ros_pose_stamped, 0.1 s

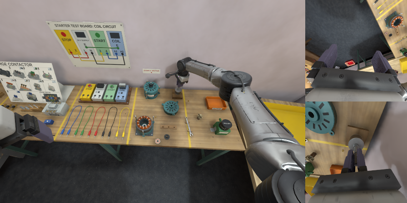R 589 -570 127, -1 0 -100, 95 -32 -1, 9. L 447 144 493, 0 0 -100, 0 -100 0, 94. Base. Camera 218 -43 764, 47 -35 -81, -60 -80 0
right_pose: {position: {x: 0.5891, y: -0.5697, z: 0.1271}, orientation: {x: -0.811, y: -0.585, z: 0.002, w: 0.002}}
right_gripper: {position: 0.0094}
left_pose: {position: {x: 0.4471, y: 0.1442, z: 0.4926}, orientation: {x: -1.000, y: 0.000, z: 0.001, w: 0.000}}
left_gripper: {position: 0.0940}
base: {forward: 0.0000, left: 0.0000, turn_left: 0.000}

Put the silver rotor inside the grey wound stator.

right_pose: {position: {x: 0.5849, y: -0.5424, z: 0.1600}, orientation: {x: -0.811, y: -0.585, z: 0.000, w: 0.001}}
right_gripper: {position: 0.0000}
left_pose: {position: {x: 0.4476, y: 0.1430, z: 0.4927}, orientation: {x: -1.000, y: 0.000, z: 0.000, w: 0.000}}
base: {forward: 0.0000, left: 0.0001, turn_left: 0.000}
